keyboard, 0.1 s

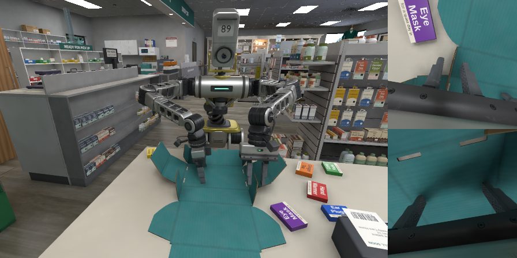R 37 430 667, 18 98 -2, 9 0 100, 105. L 200 372 523, -3 97 -24, -100 -1 10, 32. Base. Camera 446, 0 35 94, 100 0 0

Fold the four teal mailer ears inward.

L> f3 x5
